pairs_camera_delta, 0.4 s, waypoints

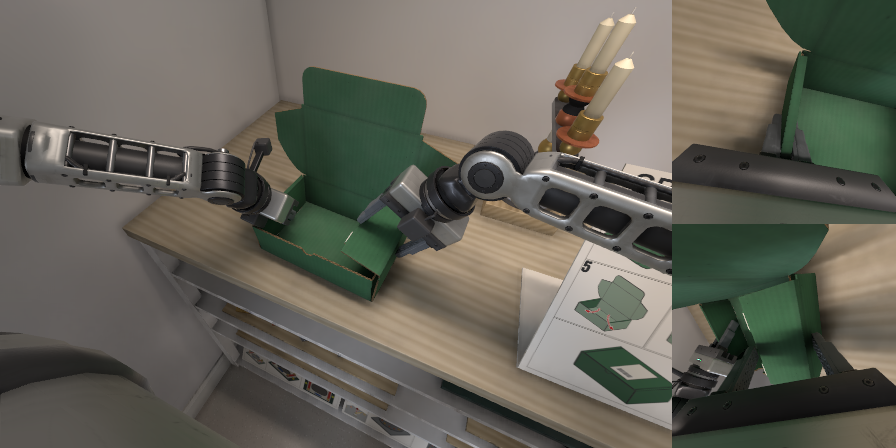R 79 15 501, -45 37 81, 74 66 11, 75. L -101 -23 627, 28 19 94, 87 36 -33, 9. Base. Head 24 48. Camera 475, 0 -67 -74

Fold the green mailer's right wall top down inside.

R: position x=+5 y=+10 z=+14 rotation rx=+8.0 ry=+11.0 rz=-1.6 grip=-23 | L: position x=-1 y=+3 z=+6 rotation rx=+0.7 ry=+0.1 rz=-0.1 grip=-3 | base forward=+0 left=+0 turn_left=+0.0 | head pan=-0.2 tilt=+0.0
